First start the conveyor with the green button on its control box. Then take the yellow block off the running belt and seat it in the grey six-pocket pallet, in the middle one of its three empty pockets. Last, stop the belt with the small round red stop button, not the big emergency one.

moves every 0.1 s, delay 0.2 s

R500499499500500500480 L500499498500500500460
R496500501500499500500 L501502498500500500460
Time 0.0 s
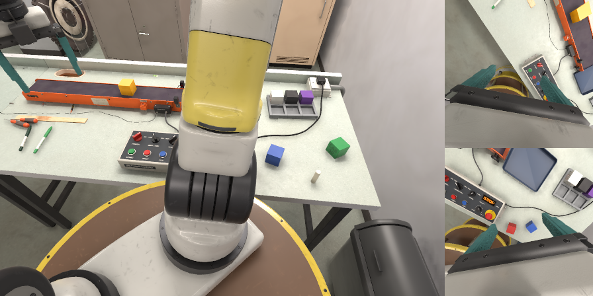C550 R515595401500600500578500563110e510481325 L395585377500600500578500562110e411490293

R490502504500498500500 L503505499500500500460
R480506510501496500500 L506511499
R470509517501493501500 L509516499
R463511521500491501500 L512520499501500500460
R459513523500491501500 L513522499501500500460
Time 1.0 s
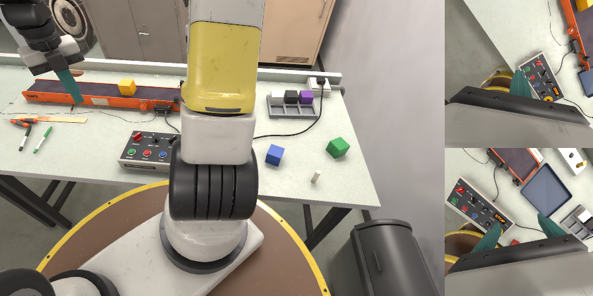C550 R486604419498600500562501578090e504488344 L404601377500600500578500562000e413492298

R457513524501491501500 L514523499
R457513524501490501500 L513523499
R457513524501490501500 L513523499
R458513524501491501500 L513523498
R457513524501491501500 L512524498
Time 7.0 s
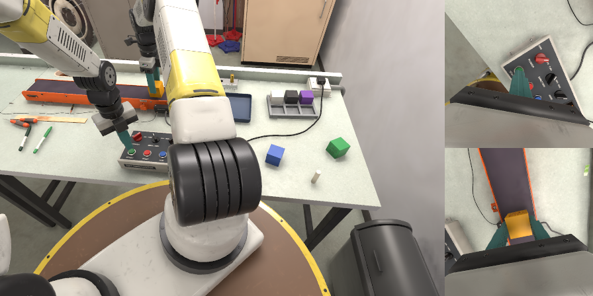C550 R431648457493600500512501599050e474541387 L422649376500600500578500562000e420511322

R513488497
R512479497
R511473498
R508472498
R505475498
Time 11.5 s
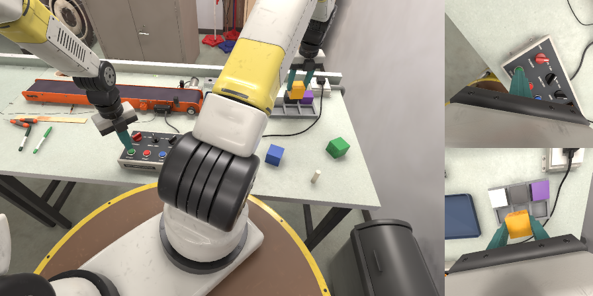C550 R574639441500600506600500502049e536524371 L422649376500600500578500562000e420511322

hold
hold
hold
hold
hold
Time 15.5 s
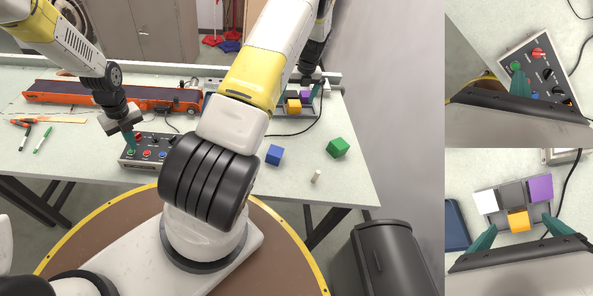C550 R575650441500600508600500497110e538531374 L427649376500600500578500562000e423510322

R500480498 L511505498
R500489499 L505503498
hold
hold
L500499499
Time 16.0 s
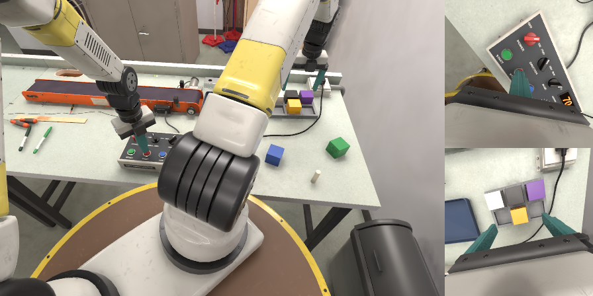C550 R575637441500600507600501497110e536524371 L435651375500600500578500562000e428511324

hold
hold
hold
hold
hold
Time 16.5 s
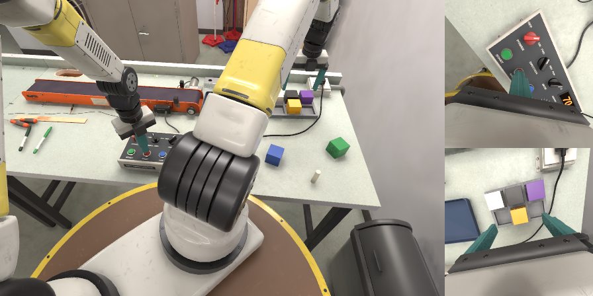C550 R575637441500600507600501497110e536524371 L435651375500600500578500562000e428511324

hold
hold
hold
hold
L500500499
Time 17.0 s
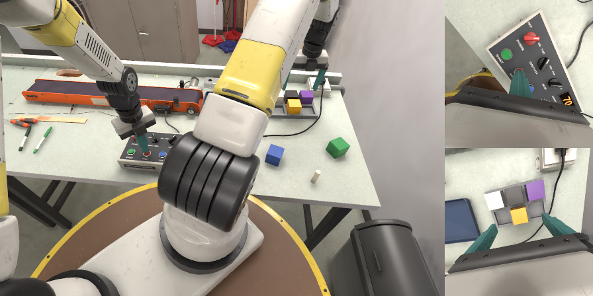C550 R575637441500600507600501497110e537524371 L435651375500600500578500562000e428511324

L500502499
L500504499
L500504499
L500503499
L500503499
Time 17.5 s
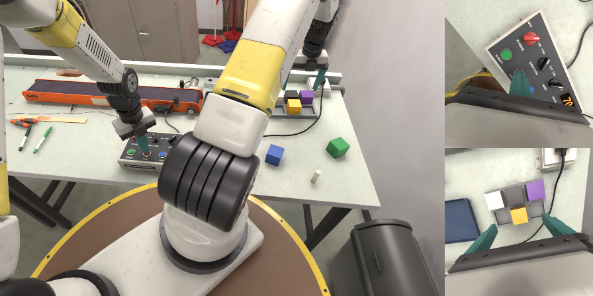C550 R575637441500600507600501497110e536524371 L435652375500600500578500562000e428512324

L500504498
L500504498
L500504498
L500505498
L500499499
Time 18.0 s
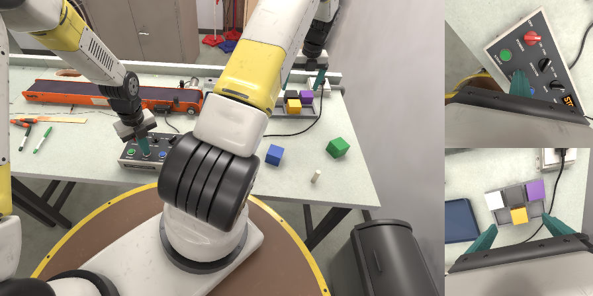C550 R575637441500600507600501497110e536524371 L435654375500600500578500562000e429513325

hold
hold
hold
hold
hold
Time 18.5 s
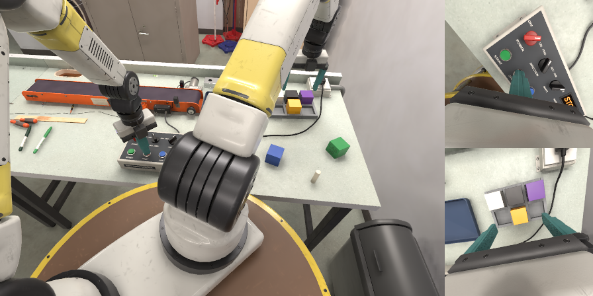C550 R575637441500600507600501497110e536524371 L435654375500600500578500562000e429513325

L500490498
L500479498500500500540
L500468499500500500540
L499461499500500500540
L499461499500500500540
L500467499500500499540
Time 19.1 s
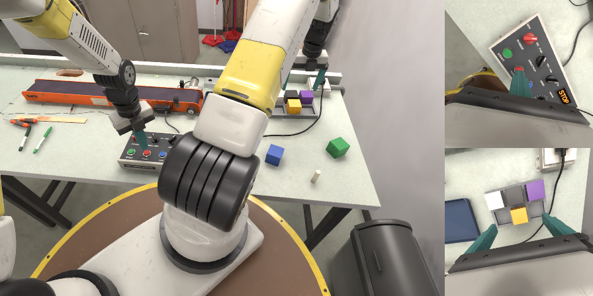C550 R575637441500600507600501497110e536524371 L436644375500600500578500562006e428508321

L500476499500500499540
L500485499500500500540
L500493499500500500533
hold
hold
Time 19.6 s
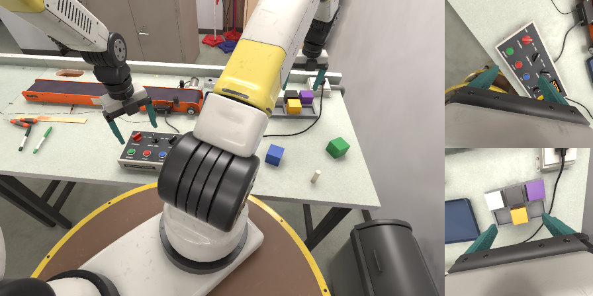C550 R575637441500600507600501497110e537524371 L435631375500600500578499562107e427500313

hold
hold
hold
hold
hold
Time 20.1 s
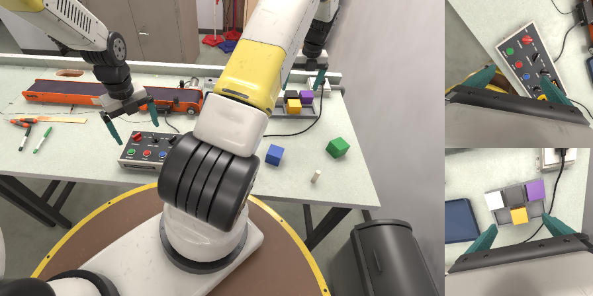C550 R575637441500600507600501497110e536524371 L435631375501600500578499562110e427500312

hold
hold
hold
hold
hold
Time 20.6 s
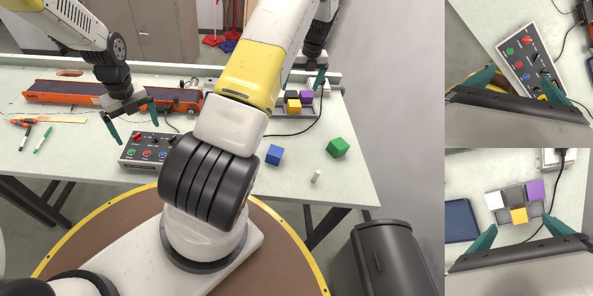C550 R575637441500600507600501497110e536524371 L435631375501600500578499562110e427500312

done
